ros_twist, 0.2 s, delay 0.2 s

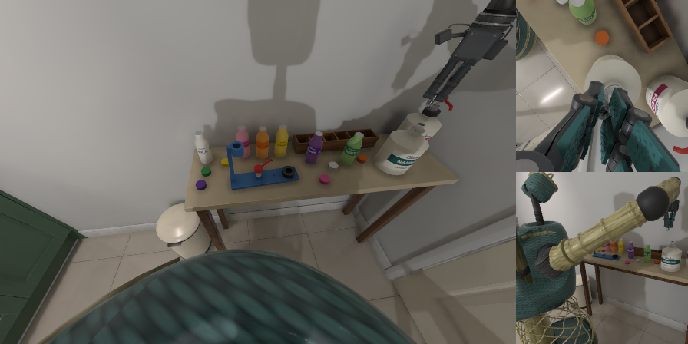R 822 -174 312, -2 1 -100, 97 -26 -2, 10. Base. Camera 119 37 536, 58 32 -75, 49 -87 0

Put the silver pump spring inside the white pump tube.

twist: {linear: {x: 0.024, y: -0.028, z: -0.003}, angular: {x: 0.00, y: 0.00, z: 0.00}}
gripper: {position: 0.007}
cmd_vel: {linear: {x: 0.000, y: 0.000}, angular: {z: 0.00}}
